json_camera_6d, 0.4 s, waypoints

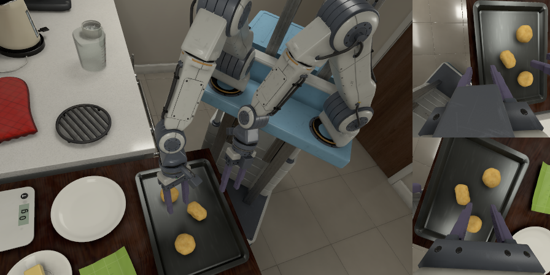R -81 191 759, 1 80 60, -77 39 -51, 43. L 73 152 825, -21 85 48, -86 6 -50, 43. Camera 787, 20 -61 -77
{"right": {"position": [-0.081, 0.191, 0.759], "rotation": [0.638, 0.455, -0.622, -0.770, 0.389, -0.506], "gripper": 0.043}, "left": {"position": [0.073, 0.152, 0.825], "rotation": [0.456, 0.519, -0.723, -0.864, 0.062, -0.500], "gripper": 0.043}}

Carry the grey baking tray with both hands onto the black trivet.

{"right": {"position": [-0.156, 0.196, 0.731], "rotation": [0.401, 0.522, -0.753, -0.914, 0.169, -0.369], "gripper": 0.043}, "left": {"position": [0.073, 0.152, 0.825], "rotation": [0.456, 0.518, -0.724, -0.864, 0.061, -0.500], "gripper": 0.043}}
